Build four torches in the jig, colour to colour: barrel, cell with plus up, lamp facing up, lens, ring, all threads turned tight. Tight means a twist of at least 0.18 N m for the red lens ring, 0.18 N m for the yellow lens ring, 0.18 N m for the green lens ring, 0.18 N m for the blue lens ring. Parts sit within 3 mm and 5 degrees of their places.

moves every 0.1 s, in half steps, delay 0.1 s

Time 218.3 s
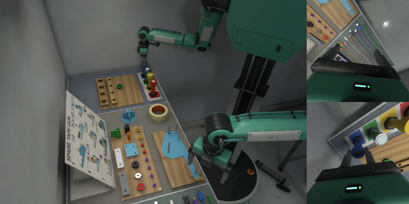C541 R490710587501600501474501403041e579662566 L547675355500600500582500443110e640607355

R502500502500612500500
R502500502500610500500e467542416
R502498502500610500500
R502498502500608500500
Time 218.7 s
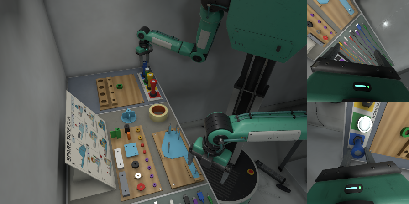C541 R490710587502600501410502456041e571671549 L547675355500600500582500443110e640607355

R502498502500602502500
R504498501500570502500
R504498499500524502511
R502498502500464502500
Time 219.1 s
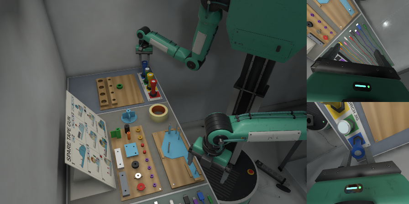C541 R490710586502600500400502505052e565674539 L547675355500600500582500443110e641607355

R502498502500414500500
R504498501500394500500
R502498500500390500500
R502498500500392500500
